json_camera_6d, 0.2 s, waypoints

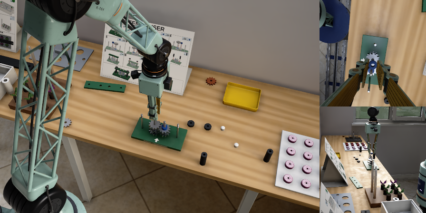R -19 23 1427, 0 64 77, 31 -73 61, 23. Base. Camera 1265, 1 -64 -77
{"arm": {"position": [-0.019, 0.023, 1.427], "rotation": [-0.950, -0.244, 0.196, 0.313, -0.732, 0.605], "gripper": 0.023}, "base": [0.000, 0.000, 0.000]}

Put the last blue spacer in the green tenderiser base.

{"arm": {"position": [-0.019, 0.023, 1.427], "rotation": [-0.950, -0.246, 0.193, 0.313, -0.732, 0.605], "gripper": 0.011}, "base": [0.000, 0.000, 0.000]}
